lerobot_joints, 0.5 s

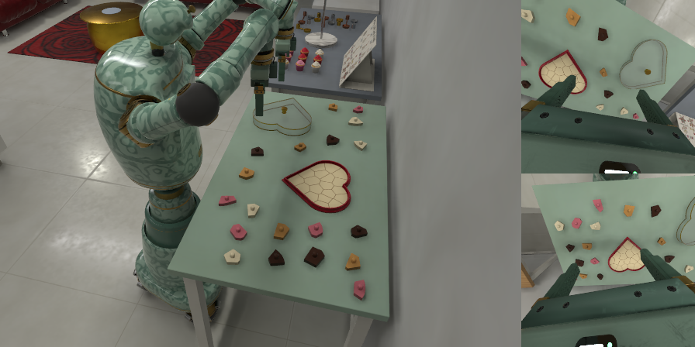R joints 137 37 -95 104 -98 126 -155, 382 -153 1275, 0 0 -100, 0 100 0, 110. L joints 137 32 -109 98 159 -110 95, 442 150 1220, 0 0 -100, 0 100 0, 110. Torso joints 358. Base. Camera 427 -1094 1842, -3 74 -67, 100 5 1
{"right_j1.pos": 137.1, "right_j2.pos": 36.9, "right_j3.pos": -95.1, "right_j4.pos": 103.9, "right_j5.pos": -97.7, "right_j6.pos": 125.8, "right_j7.pos": -155.2, "right_grip.pos": 100, "left_j1.pos": 136.6, "left_j2.pos": 32.5, "left_j3.pos": -109.3, "left_j4.pos": 98.0, "left_j5.pos": 158.9, "left_j6.pos": -109.7, "left_j7.pos": 95.0, "left_grip.pos": 100, "t1.pos": 358.1, "forward.pos": 0.0, "left.pos": 0.0, "turn_left.pos": 0.0}

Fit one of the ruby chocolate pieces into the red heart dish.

{"right_j1.pos": 137.2, "right_j2.pos": 36.8, "right_j3.pos": -95.1, "right_j4.pos": 103.9, "right_j5.pos": -97.6, "right_j6.pos": 125.8, "right_j7.pos": -155.1, "right_grip.pos": 100, "left_j1.pos": 136.7, "left_j2.pos": 32.7, "left_j3.pos": -109.3, "left_j4.pos": 98.2, "left_j5.pos": 158.9, "left_j6.pos": -109.7, "left_j7.pos": 95.0, "left_grip.pos": 100, "t1.pos": 358.1, "forward.pos": 16.3, "left.pos": -12.1, "turn_left.pos": 9.9}
